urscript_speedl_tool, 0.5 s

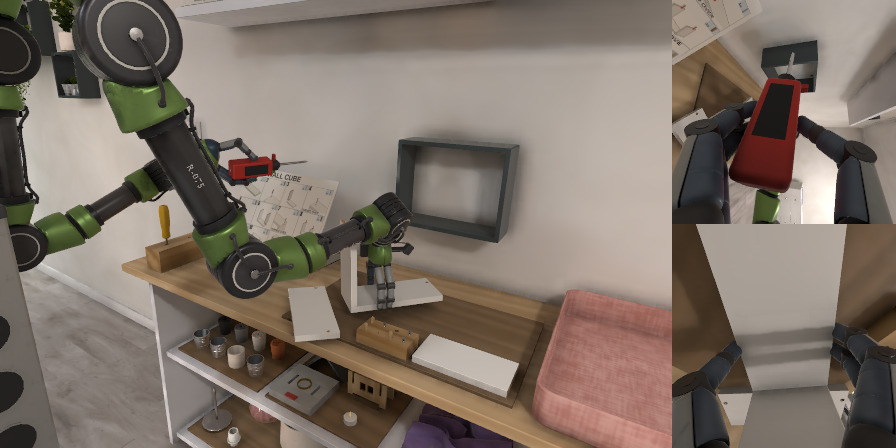R 109 476 939, 1 100 1, 22 0 -98, 93, tips 0 -54 145, 12 56 146, -12 56 147. L -214 184 1076, 97 20 13, 22 -96 -18, 35, tips 0 19 141, 12 -33 148, -12 -32 148. Base. Camera 1314, 0 30 95, 100 -1 0

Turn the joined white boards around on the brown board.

speedl(in_tool([0.025, -0.005, -0.017, -0.03, 0.28, -0.78]), a=5) # right
rq_move(96) # right
set_thumb([0.000, 0.000, 0.000]) # right
set_index([0.000, 0.000, 0.000]) # right
set_middle([0.000, 0.000, 0.000]) # right
speedl(in_tool([0.000, 0.000, 0.000, 0.00, 0.00, 0.00]), a=5) # left
rq_move(215) # left
set_thumb([0.000, 0.000, 0.000]) # left
set_index([0.000, 0.000, 0.000]) # left
set_middle([0.000, 0.000, 0.000]) # left
set_base([0.000, 0.000, 0.000])
